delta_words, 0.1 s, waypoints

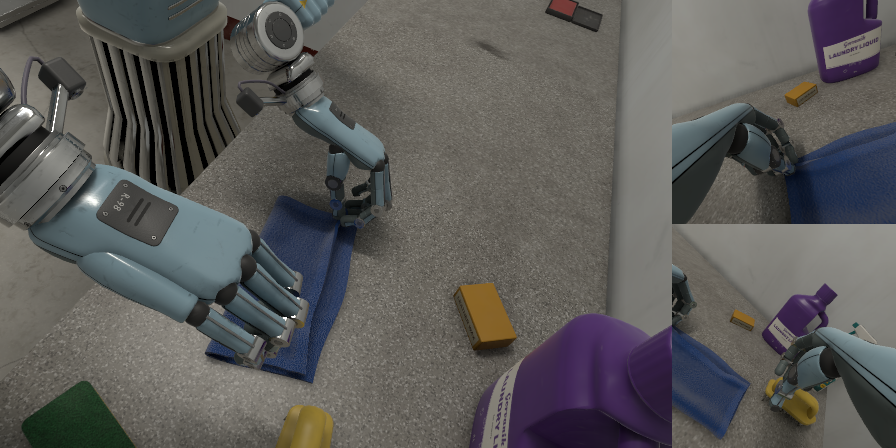R -39 361 187, 0 100 0, 98 0 -21, 35, tips 16 63 127, 25 115 127, 6 115 128, -11 116 122, -28 118 106. L 90 479 404, -14 95 -29, -98 -8 20, 0, tips 16 -79 126, 25 -90 128, 6 -91 127, -11 -90 123, -28 -93 107. Camera 518, 12 78 62, 99 -15 0

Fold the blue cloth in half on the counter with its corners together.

R down 1 near 1 ccw 1 close 1t500500500i500500500m500500500r500500500l500500500 L right 12 away 4 tipaway 0t502486494i497510496m500507497r500500500l500499500
